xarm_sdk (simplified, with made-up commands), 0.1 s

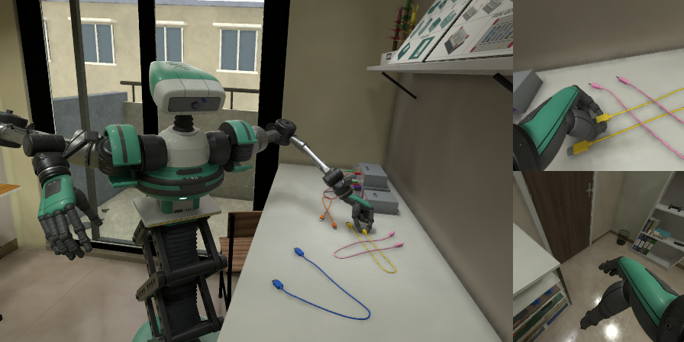R 416 -336 215, 15 44 -88, 94 -34 -1, 96, tips 15 -12 123, 21 106 124, 4 106 125, -13 107 122, -28 104 102. L 384 570 16, 40 -18 -90, -42 -91 0, 3, tips 15 -34 124, 16 -59 126, 7 -43 67, -10 -41 60, -21 -40 54. Base. Camera 1141 -395 568, -81 51 -29, 52 85 5
right.set_servo_cartesian([415.9, -336.1, 215.0, -179.2, -27.9, 69.9])
right.set_gripper_position(850)
right.move_thumb(15.0, -12.0, 123.1)
right.move_index(21.1, 105.6, 124.2)
right.move_middle(4.0, 106.3, 125.3)
right.move_ring(-12.5, 106.7, 121.6)
right.move_little(-28.1, 104.4, 102.2)
left.set_servo_cartesian([384.4, 569.7, 15.7, -179.9, -26.1, -25.2])
left.set_gripper_position(25)
left.move_thumb(15.2, -33.5, 124.0)
left.move_index(16.0, -59.3, 125.5)
left.move_middle(6.7, -43.4, 67.3)
left.move_ring(-9.9, -40.8, 60.1)
left.move_little(-21.2, -40.0, 54.1)
base.move(0.0, 0.0, 0.0)

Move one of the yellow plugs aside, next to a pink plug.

right.set_servo_cartesian([415.8, -336.1, 215.0, -179.2, -27.9, 69.9])
left.set_servo_cartesian([388.0, 567.9, 23.3, -179.8, -26.1, -25.2])
left.set_gripper_position(0)
left.move_thumb(15.4, -39.0, 122.6)
left.move_index(16.4, -54.4, 123.6)
left.move_middle(6.7, -43.4, 67.1)
left.move_ring(-10.0, -40.6, 60.2)
left.move_little(-20.8, -40.0, 54.0)
base.move(0.0, 0.1, 0.0)
